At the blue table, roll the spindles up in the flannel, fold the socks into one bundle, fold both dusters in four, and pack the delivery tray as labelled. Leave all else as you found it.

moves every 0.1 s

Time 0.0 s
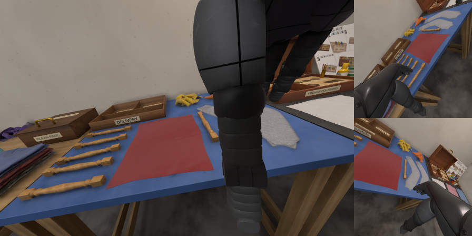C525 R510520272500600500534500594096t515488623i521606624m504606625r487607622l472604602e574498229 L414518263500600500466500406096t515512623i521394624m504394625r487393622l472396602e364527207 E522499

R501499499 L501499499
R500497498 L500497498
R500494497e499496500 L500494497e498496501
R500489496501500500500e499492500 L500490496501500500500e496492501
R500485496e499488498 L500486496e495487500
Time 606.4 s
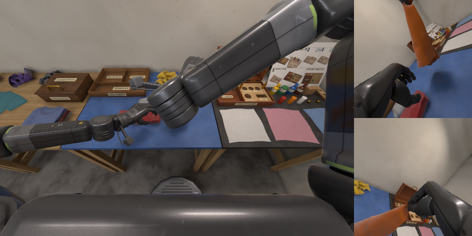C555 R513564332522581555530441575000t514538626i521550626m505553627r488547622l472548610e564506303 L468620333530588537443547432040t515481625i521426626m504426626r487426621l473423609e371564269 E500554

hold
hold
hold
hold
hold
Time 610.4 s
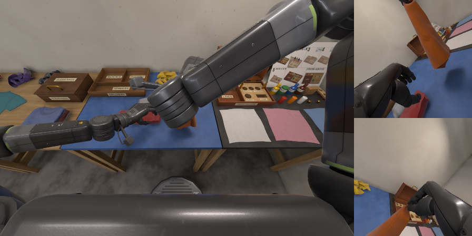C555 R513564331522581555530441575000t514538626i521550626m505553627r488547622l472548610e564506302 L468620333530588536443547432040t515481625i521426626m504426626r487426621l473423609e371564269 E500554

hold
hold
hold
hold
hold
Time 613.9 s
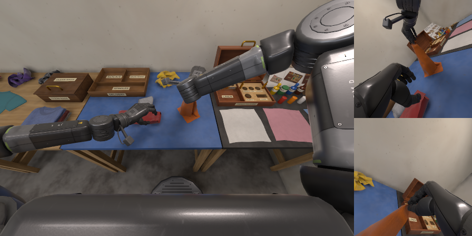C555 R523595371519584551528446579000t514538626i521550626m505553627r488547622l472548610e572527311 L468620333530588536443547432040t515481625i521426626m504426626r487426621l473423609e371564268 E500554

R508527525499499501500e508535507
R508526525499499501500e502526505
R507525524499499501500e502527504
R506525523499499501500e502530504
R507526523499499501500
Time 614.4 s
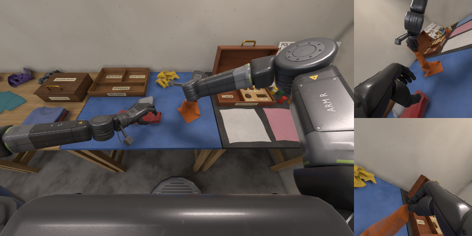C555 R526610385517586549527448581000t514538626i521550626m505553627r488547622l472548610e575543314 L468620332530588536443547432040t515481625i521426626m504426626r487426621l473423609e371564268 E500554

R507526523499498501500
R506527522
R506526522499499501500
R506527522499499501500e493528500
R506526522499498501500e493528499
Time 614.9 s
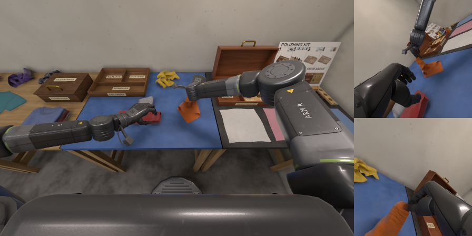C555 R530627399514587547526451583000t514539626i521550626m505553627r488547622l472548610e572556314 L468620332530588536443547432040t515481625i521426626m504426626r487426621l473423609e371564268 E500554

R506527521e490531498
R506527520499499500500e488532497
R505526518499499501500
R503516511
hold
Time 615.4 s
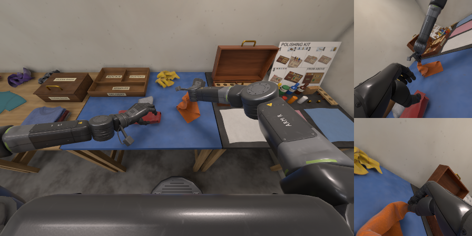C555 R532640408513588545524453585000t514539626i521550626m505553627r488547622l472549610e566570313 L468620332530588536443547432040t515481625i521426626m504426626r487426621l473423609e371564268 E500554

R500498500500500500500
R501498499
hold
hold
hold
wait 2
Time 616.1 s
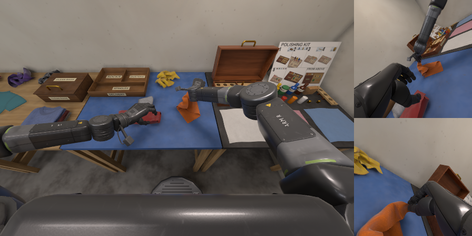C555 R532640409513588545524453585000t514539626i521550626m505553627r488547622l472548610e565570313 L468620332530588536443547432040t515481625i521426626m504426626r487426621l473423609e371564268 E500554

R501499499500496500500 L514501505502496499500t500499500i500502500m500501500r500503500l500503500
R502498499499492500500 L527504511503491498500t500494499i500504499m500502499
R503499500499491501500 L533506514504489498500t500497500i500502500m500503500r500501500l500501500
R502499500499491501500 L532507515504489498500t500494499i500504499m500502499r500501500l500501500
R502499499499491500500 L529508514504489497500t500501500i500499500m500501500e530528525
